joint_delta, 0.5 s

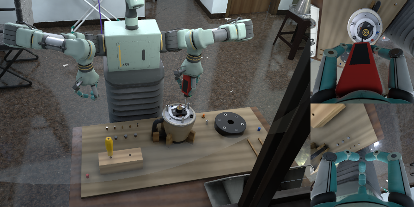R joints 133 49 -112 130 -92 99 11, 344 -217 277, 0 0 -100, -84 -53 0, 16, tips 0 -16 132, 14 8 132, -14 8 133. L joints 126 48 -101 118 -98 113 -87, 387 215 316, 0 -2 -100, -48 -88 2, 37, tips 0 28 145, 27 -16 146, -16 -12 145. Torso joints 303. Base. Camera 1312 -104 1046, -75 14 -65, 16 99 3

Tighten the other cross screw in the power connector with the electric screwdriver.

R500499500500501500500501i500500500m500500500 L496502499502499497500485t501474488i455528460m529509483 B500500500
